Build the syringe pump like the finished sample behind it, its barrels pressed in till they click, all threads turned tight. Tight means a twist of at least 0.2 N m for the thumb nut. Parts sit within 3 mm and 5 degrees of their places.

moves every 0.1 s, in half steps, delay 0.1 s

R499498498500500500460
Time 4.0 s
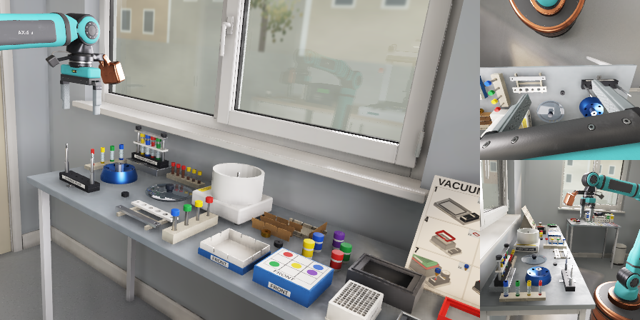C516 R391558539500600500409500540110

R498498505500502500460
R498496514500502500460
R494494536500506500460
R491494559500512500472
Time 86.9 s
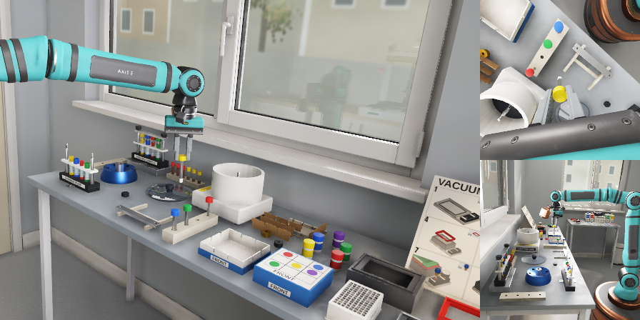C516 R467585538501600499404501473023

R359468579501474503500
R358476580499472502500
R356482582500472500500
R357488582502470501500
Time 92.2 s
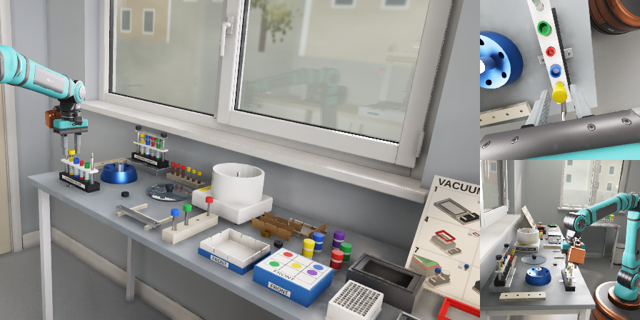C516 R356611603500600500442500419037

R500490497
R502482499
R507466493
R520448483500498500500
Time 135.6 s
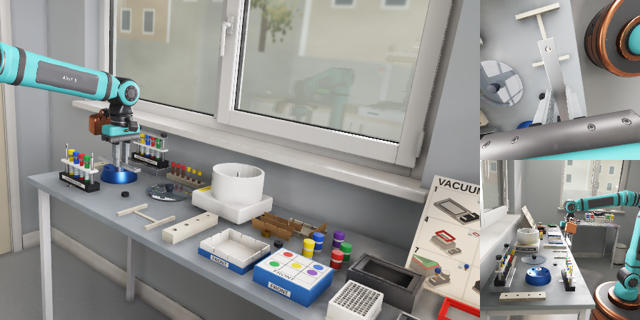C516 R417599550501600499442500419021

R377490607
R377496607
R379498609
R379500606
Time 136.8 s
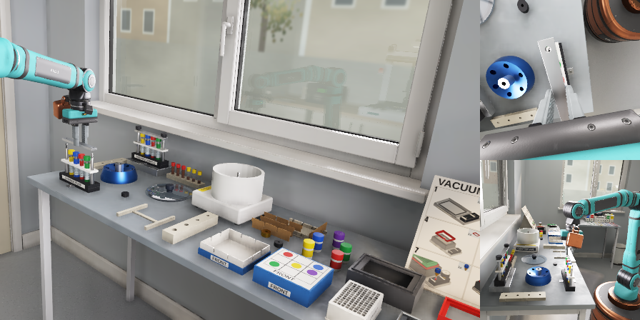C516 R368599594500600499442500419021

hold
hold
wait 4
R503496498
hold
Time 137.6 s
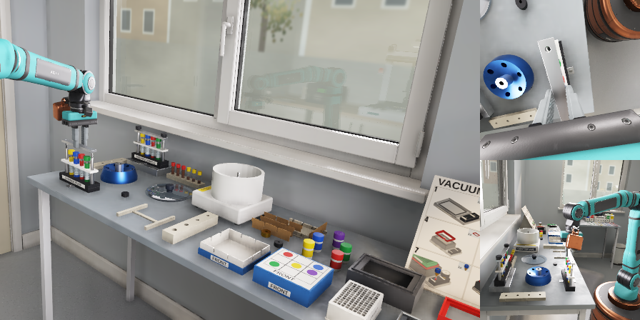C516 R368601594500600500442500419021

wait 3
R500498497
R500500497
R500502497
R500504497
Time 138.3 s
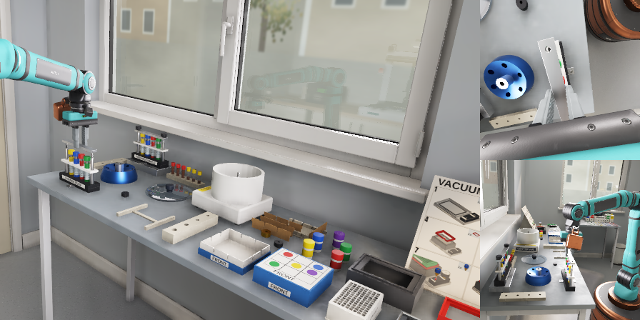C516 R368601594500600500442500419021

R499504498
hold
R499500498
R499500496
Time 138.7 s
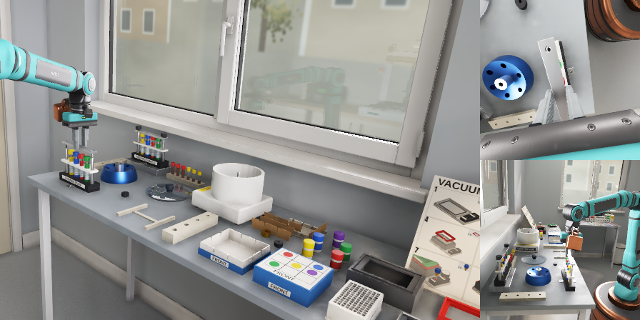C516 R368602594500600500442500419021

hold
R502500496
R502500499
hold
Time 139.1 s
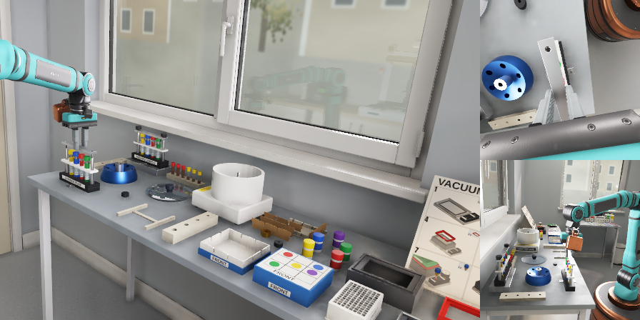C516 R368602594500600500442500419021

R500502500
R500506497
R500510497
R500512497
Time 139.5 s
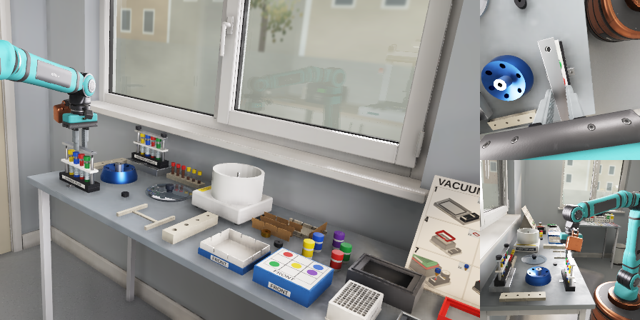C516 R368603594500600500442500419021

R500512497
R500512497
R499510498
hold
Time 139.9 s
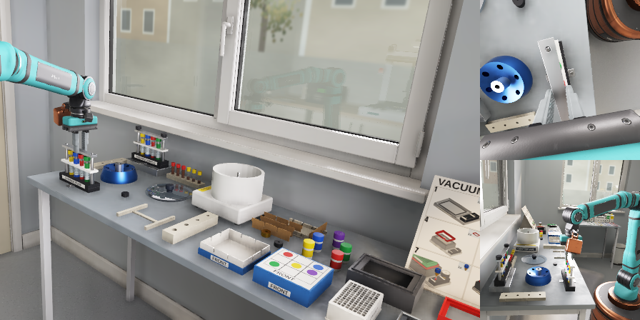C516 R368606594500600500442500419021

hold
hold
hold
R500500497500500500513
hold
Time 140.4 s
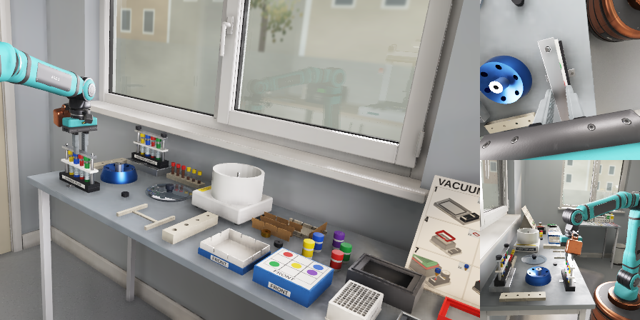C516 R368607594500600500442500419021

R500498497
R500490497
R500480497
R513466493502492499500
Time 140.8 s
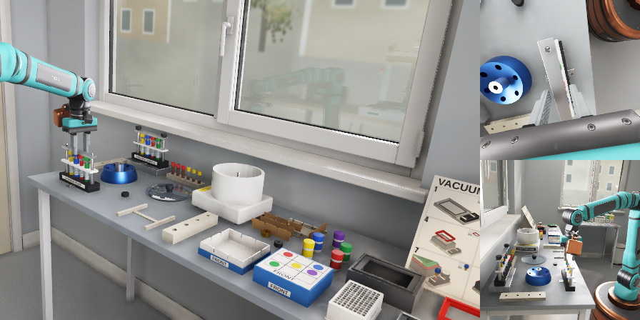C516 R368607594500600500442500419034

R529454489502482499500
R562452476500462500500
R591458464500440500506
R619472454500418500500
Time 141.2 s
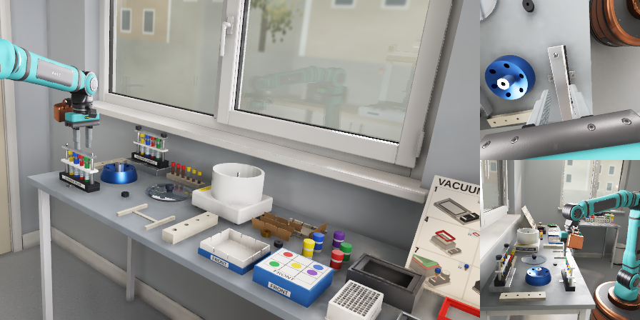C516 R372600593500600500450500414034

R632484448500402500500
R639504448500394500500
R637524447500388498500
R624554452498392498500
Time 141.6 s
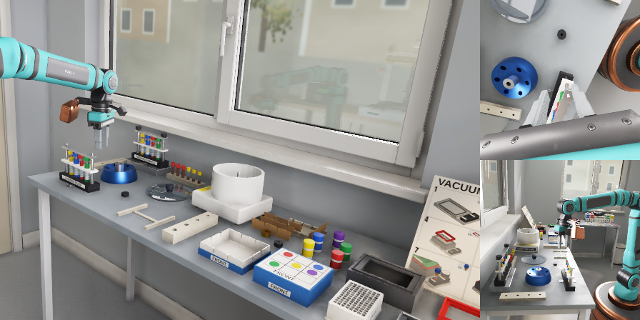C516 R393597585499600501500501400040

R604580458498400498500
R575598470499418497500
R547604481499436497500
R524594489498458499500
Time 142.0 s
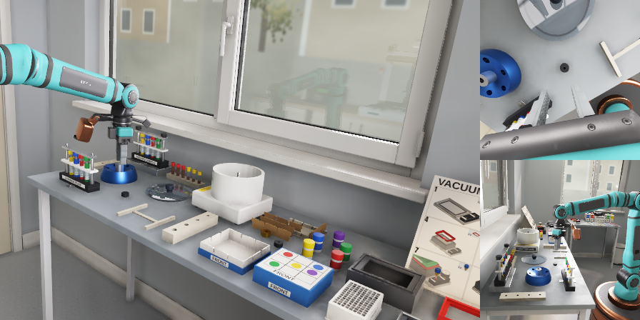C516 R412609578499600500556501417040

R511580493
R504558496
R500538497
R499522499
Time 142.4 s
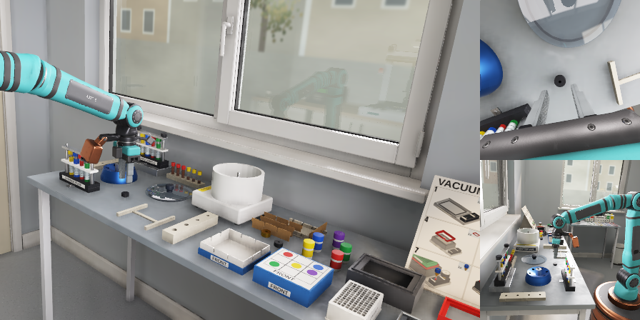C516 R415623577500600500570500429040

R499508499
hold
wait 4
R497498500
hold
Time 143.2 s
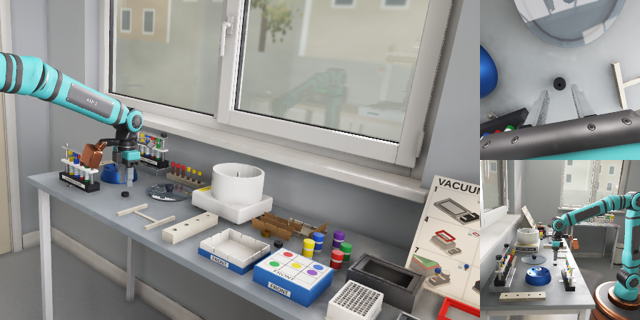C516 R415626577500600500570500428040

hold
hold
R500506497
R500518497
R499538499
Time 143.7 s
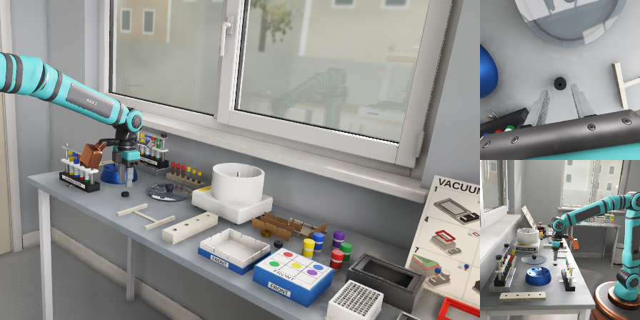C516 R415626577500600500570500428040

R499550499
R499546499
R499534499
R499520499
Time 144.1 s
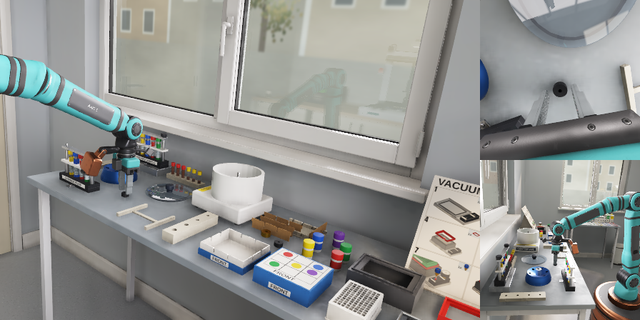C516 R415634577500600500570500428040

hold
hold
hold
R500498497501500499460
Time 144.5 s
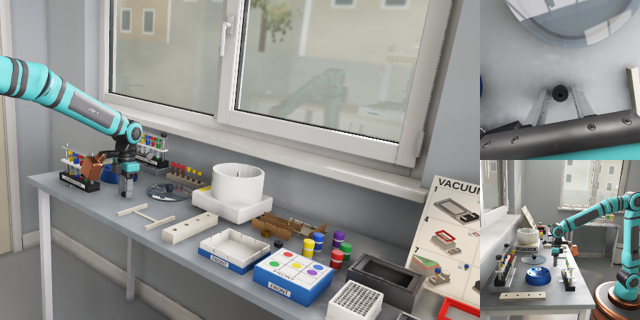C516 R415637577500600500570500428040

hold
hold
R499498499
hold
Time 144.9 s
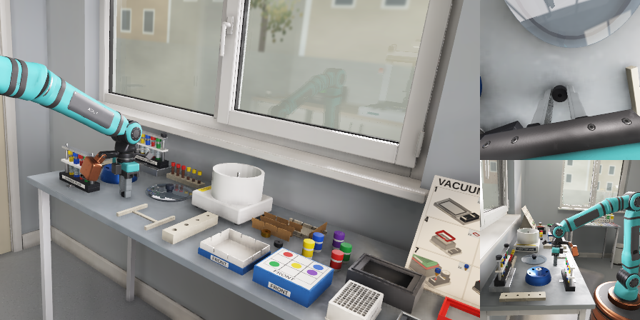C516 R415637577500600500570500428025

hold
R499488499
R499474499
R499450499
R497424500
R492394500500496500500
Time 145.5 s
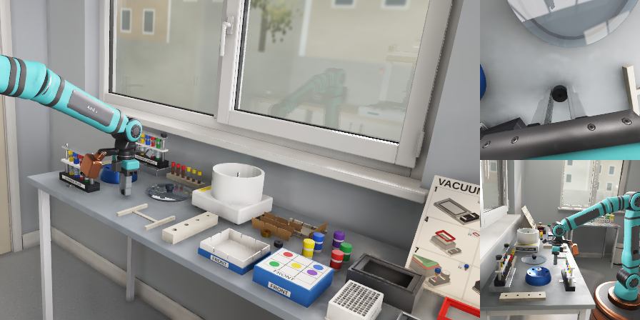C516 R415633577500600500570500428025

R484370502500494500500
R470356504500488500500
R453354507500484500500
R423376513500480500500
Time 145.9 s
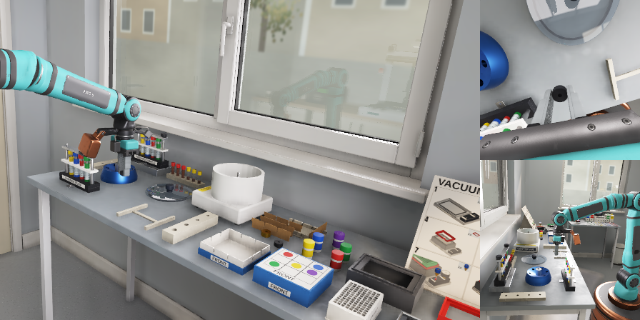C516 R413614577500600500572500431025

R396408519500476500500
R383448524500476500500
R385476523501476502500
R401498518500480503500
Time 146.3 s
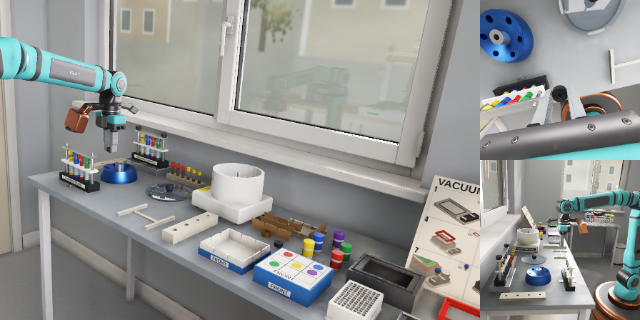C516 R398597580501600500580499440025

R423508515499484503500
R451514508
R476516503
hold
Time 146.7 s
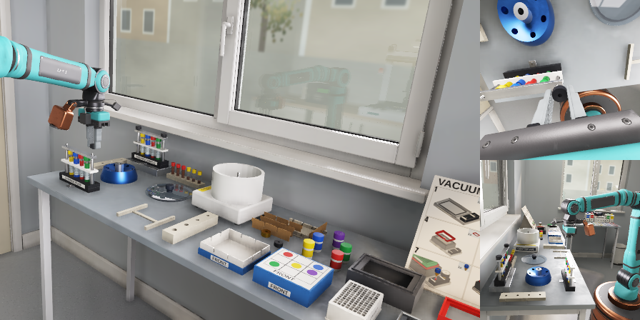C516 R384597583500600500586500449025

hold
R499500498
hold
hold
R499504498
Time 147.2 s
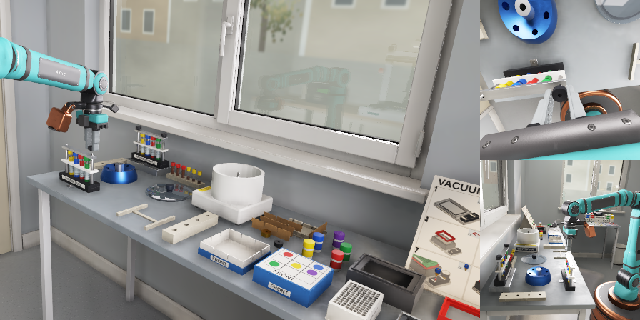C516 R383599584500600500586500449025

R499510498
R500512500
R500510500
hold
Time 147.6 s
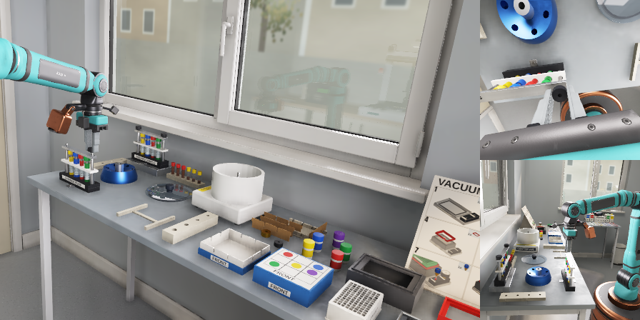C516 R383601584500600500586500449025

R499502498
R500500496
R500500496
R501502497
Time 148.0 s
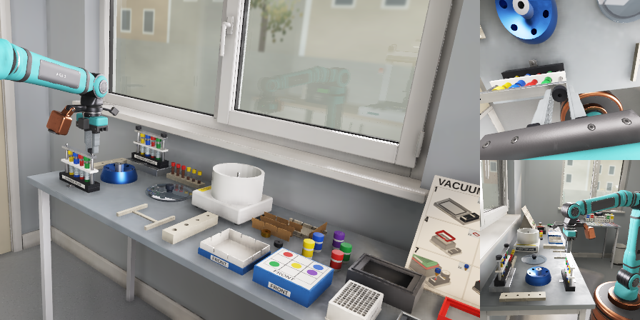C516 R383601584500600500586500449025

hold
R502502499
R499504498
R499504498
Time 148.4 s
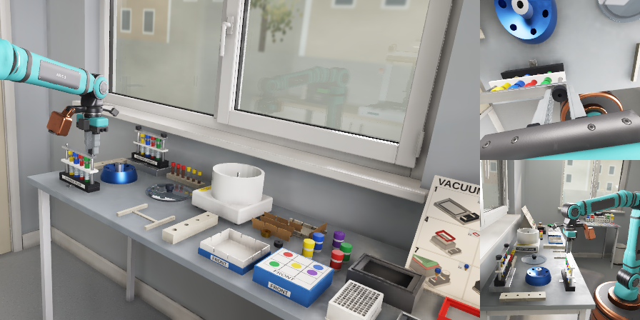C516 R383602584500600500586500449025

R499504498
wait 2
R499502498500544500500
R499502498500590500500
R499502498500624500500
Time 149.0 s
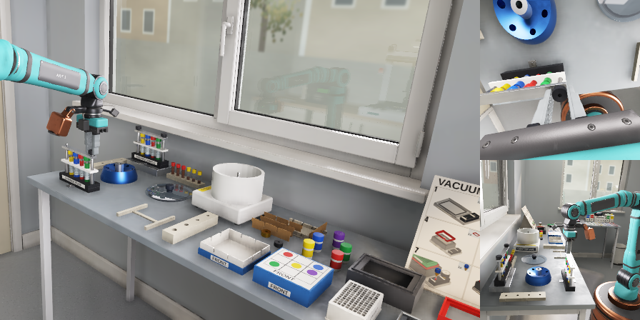C516 R383602584500600500583500445025

R499502499500634500500
R498502499500614500500
R499502497500586500500
R499502498500562500500
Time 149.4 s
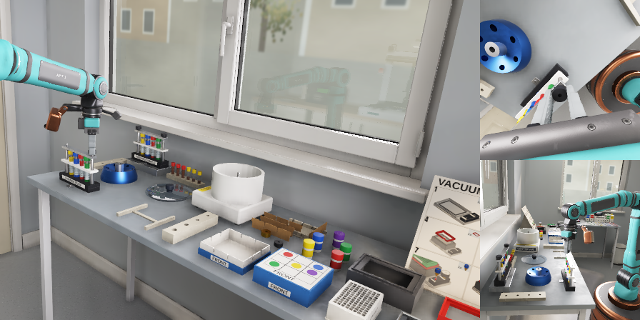C516 R383602584500600500527500404025

R498502498500552500500
R498502498500548500500
R500502498500548500500
R500502498500556500500
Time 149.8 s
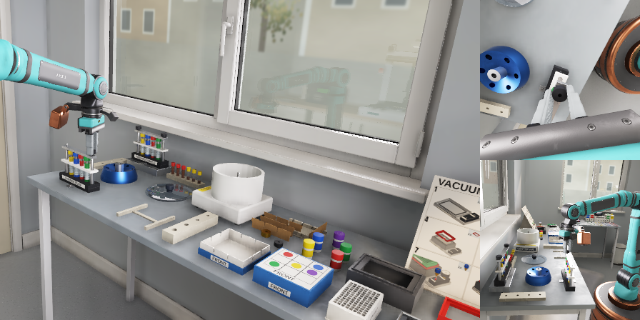C516 R383602584500600500493500400025

R500502498500584500500
R500502498500612500500
R499502498500630500500
R499502498500636500500
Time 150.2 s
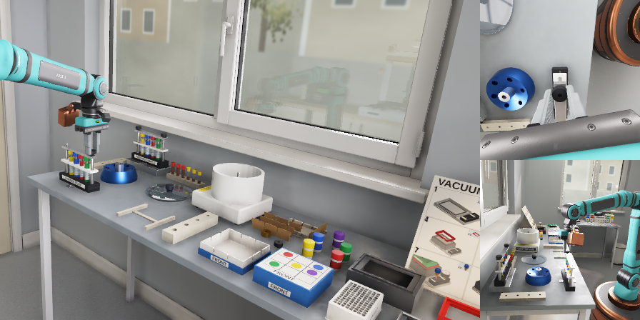C516 R383602584500600500451500413025

R499502498500640500500
R498502499500640500500
R499502497500640500500
R499504498500640500500
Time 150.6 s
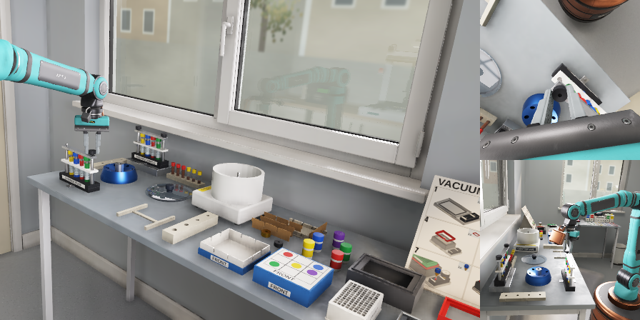C516 R383603584500600500403500474025

R498504498500640500500
R498504498500640500500
R499504498500640500500
R499502498500640500500
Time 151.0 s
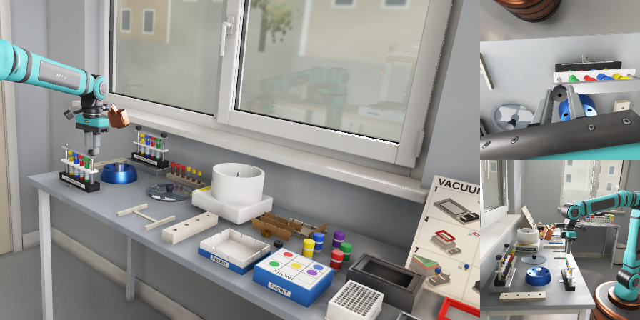C516 R383603584500600500415500552025

R499502499500642500500
R498502499500642500500
R498502499500640500500
R498504498500640500500
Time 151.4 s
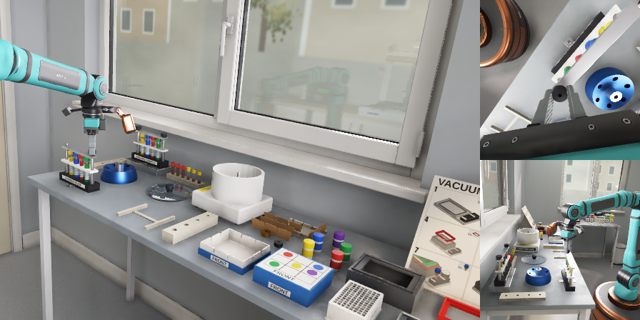C516 R383603584500600500480500598025

R498504498500640500500
R500502498500640500500
R499502498500640500500
R499502498500640500500
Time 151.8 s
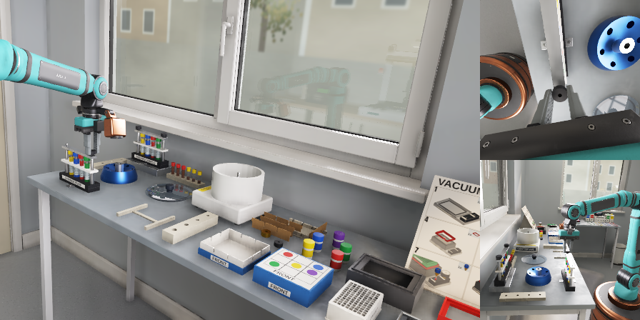C516 R383603584500600500557500582025

R499502499500640500500
R498502499500600500500
R498502499500514500500
R498502500500434500510
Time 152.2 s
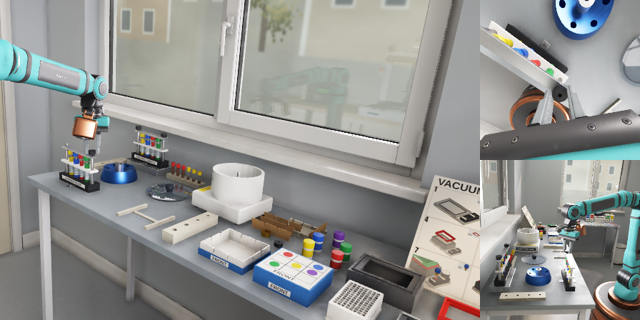C516 R383603584500600500598500519025

R498502500500384500500
R499500497500366500500
R499496497500362500500
R500496497500360500500
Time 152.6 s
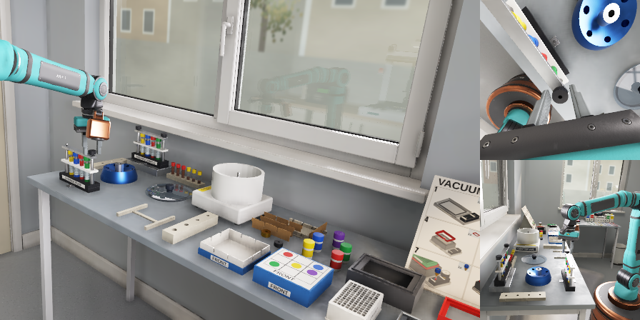C516 R383603584500600500577500564035

R500496497502360499500
R501498497502360499500
R499498498502362499500
R500498498500362500500
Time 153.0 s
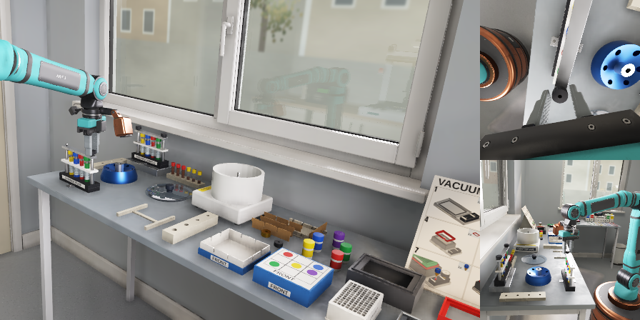C516 R383603584500600500506500600035

R500496498500362500500
R501496498500360500500
R499496497500360500500
R499498499500360500500
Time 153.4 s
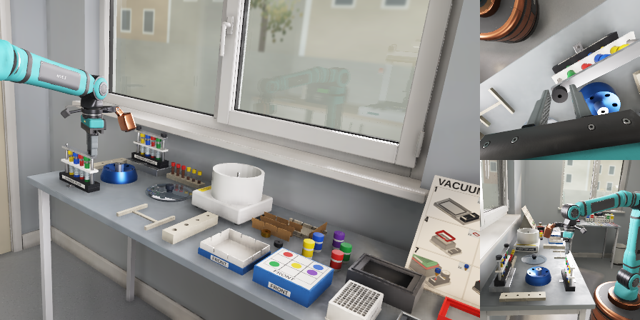C516 R383603584500600500432500573035

R499498498500362500500
R499498498501362502500
R502498498500362502500
R500496498500362500500
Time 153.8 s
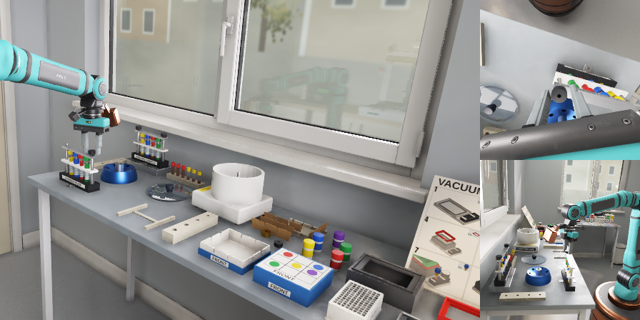C516 R382603584500600500400500501035

R500498498500360500500
R499498497500360500500
R501498498500360500500
R501498499500362500500
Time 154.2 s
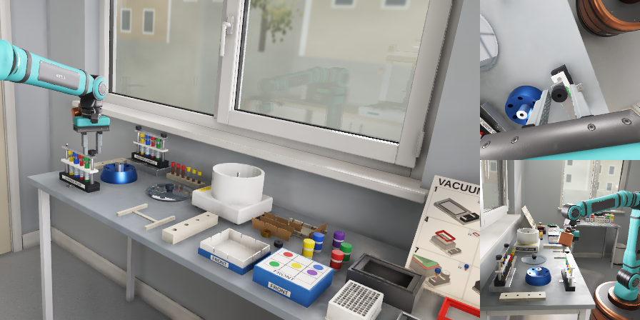C516 R383603584501600500431500428035

R499498498500362500500
R499498498498362501500
R500496498498360500500
R500498498498360500500
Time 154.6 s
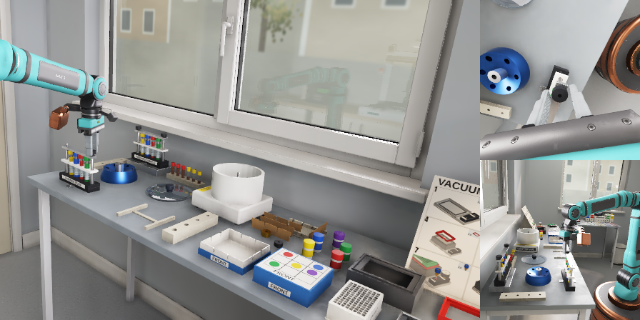C516 R383603584501600500505500400035

R501498498500362500500
R499498497500388500500
R498498499500470500500
R499498499500554500465
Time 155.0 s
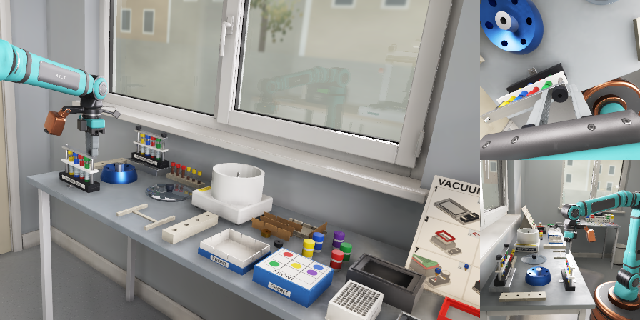C516 R383603584500600500574500433035

R500498500500612500500
R501498499500632500500
R500498500500638500500
R501498498502640501500
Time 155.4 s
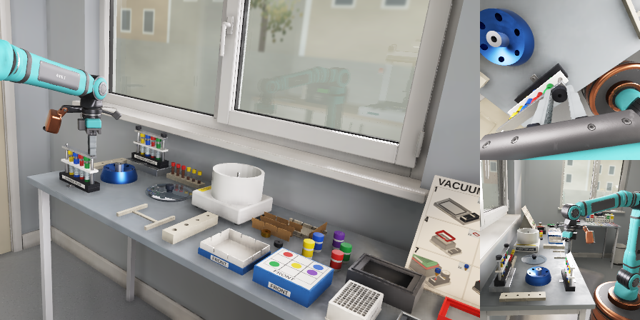C516 R383603584500600500539500408025

R500498498502640500500
R500498498500640500500
R500498498500638500500
R499498498502638499500
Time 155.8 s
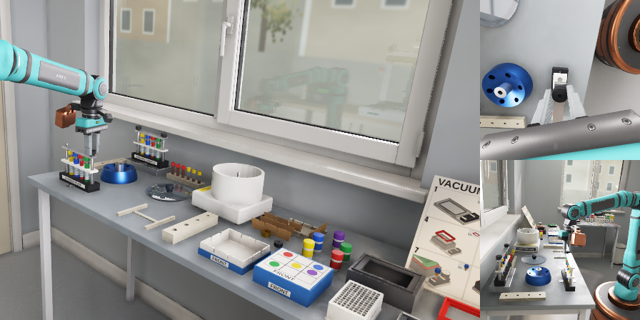C516 R383603584500600500459500409025

R499498498503624500500
R500498497501598501500
R499498497500570500500
R499496497500554500500
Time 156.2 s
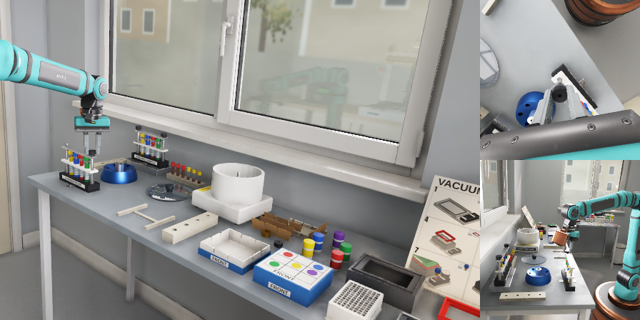C516 R383603584500600500409500459025

R499496497500548500500
R499496498500546500500
R498496498500548500500
R498496498500570500500
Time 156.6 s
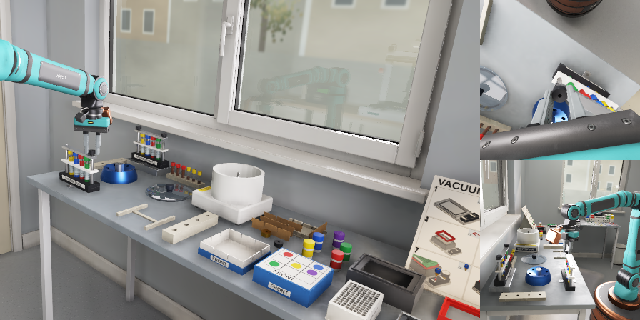C516 R383603584500600500401500489025

R498498498500600500500
R500498498500624500500
R500498498500634500500
R498498496500638500500
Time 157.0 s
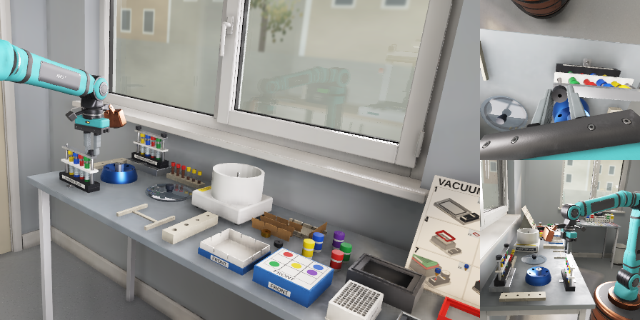C516 R383603584500600500408500539025

R498498497500638500500
R497496497500638500500
R497498498500638500500
R499498497500640500500
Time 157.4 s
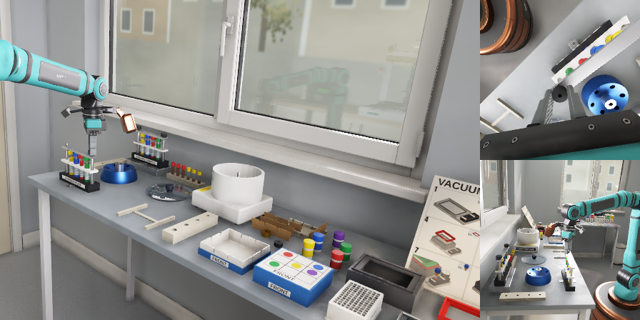C516 R383603584500600500465500594025

R498498498500640500500
R498498498500640500500
R498498499500638500500
R497498499500638500500
